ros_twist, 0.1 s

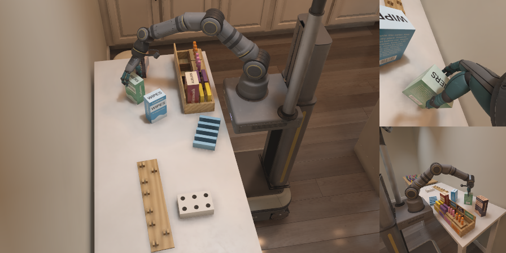R 593 -118 121, 0 0 -100, 80 60 0, 74, tips 13 -4 105, 18 82 105, 3 82 105. Base. Camera 529 1254 1373, -9 -64 -76, -99 14 1

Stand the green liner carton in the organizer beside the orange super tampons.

twist: {linear: {x: 0.000, y: 0.000, z: 0.000}, angular: {x: 0.00, y: 0.00, z: 0.00}}
gripper: {position: 0.074}
thumb: {thumb_x: 0.000, thumb_y: 0.000, thumb_z: 0.000}
index: {index_x: 0.000, index_y: 0.000, index_z: 0.000}
middle: {middle_x: 0.000, middle_y: 0.000, middle_z: 0.000}
cmd_vel: {linear: {x: 0.000, y: 0.000}, angular: {z: 0.00}}
